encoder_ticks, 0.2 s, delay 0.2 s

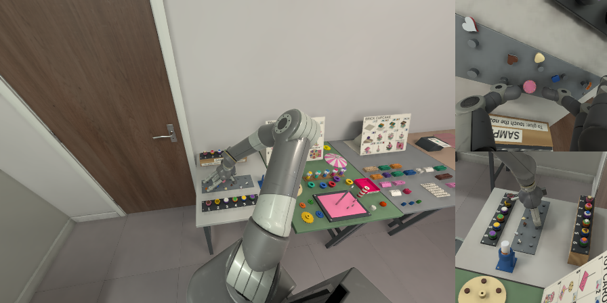R joints 64 46 44 116 -64 28 -75, 558 -206 26, 26 4 -96, 6 100 5, 35, tips 0 -30 158, 30 125 157, 0 29 160, -30 125 157. Torso joints 747. Camera 11 111 825, 64 -41 -66, -54 -84 0
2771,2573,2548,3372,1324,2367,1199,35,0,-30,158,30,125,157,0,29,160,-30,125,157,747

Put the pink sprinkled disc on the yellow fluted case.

2759,2581,2532,3370,1314,2353,1214,24,0,-25,158,30,124,158,0,21,160,-30,125,157,747
